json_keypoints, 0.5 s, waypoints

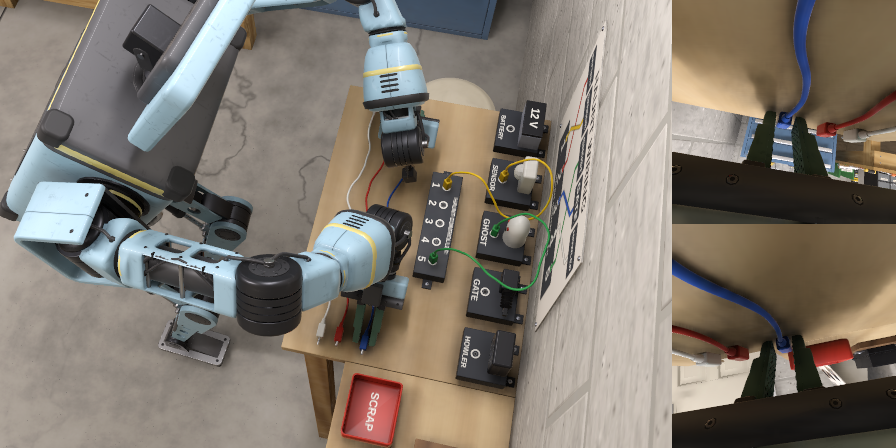R 526 -245 15, -1 -77 -64, 100 -1 0, 19. L 520 241 15, -1 77 -64, -100 -1 0, 19. Base. Camera 599 -683 1412, -11 42 -90, 97 23 -2
{"right": {"points": [526.6, -153.1, 92.6, 506.4, -244.8, 15.4, 545.2, -245.2, 15.4]}, "left": {"points": [521.2, 148.3, 91.7, 500.8, 240.8, 15.5, 539.6, 241.0, 15.3]}, "base": [0.0, 0.0, 0.000]}

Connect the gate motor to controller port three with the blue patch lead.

{"right": {"points": [527.0, -156.5, 112.2, 516.1, -245.4, 31.6, 536.1, -245.9, 31.9]}, "left": {"points": [522.1, 151.2, 111.0, 510.2, 240.8, 31.5, 530.2, 241.5, 31.8]}, "base": [-0.1, 0.0, 0.000]}
